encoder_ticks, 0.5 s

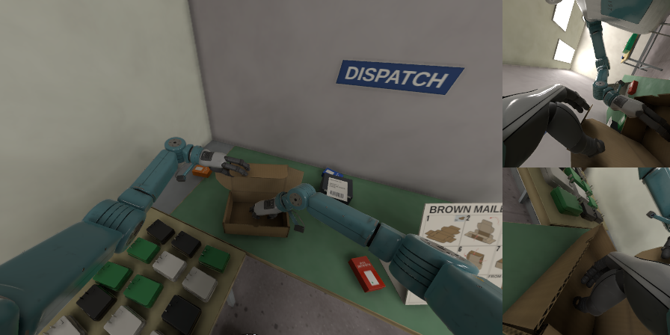R joints 59 16 -73 71 72 -45 -53, 526 13 18, 28 2 -96, -2 100 1, 29, tips 15 26 124, 20 68 124, 4 72 125. L joints 56 19 -22 51 110 -90 -108, 567 115 202, 21 -71 -67, 35 70 -63, 66, tips 14 -7 124, 22 -85 125, 4 -92 125. Torso joints 318. Base. Camera 146 11 602, 75 10 -65, 13 -99 0
2717,2228,1215,2854,2866,1539,1443,29,15,26,124,20,68,124,4,72,125,2687,2267,1798,2631,3297,1028,824,66,14,-7,124,22,-85,125,4,-92,125,318,0,0,2048

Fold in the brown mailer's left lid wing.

2712,2223,1211,2834,2869,1540,1429,34,15,23,124,21,72,125,4,71,125,2692,2355,1860,2624,3350,955,921,70,15,-5,124,21,-89,126,4,-90,125,317,0,0,2048
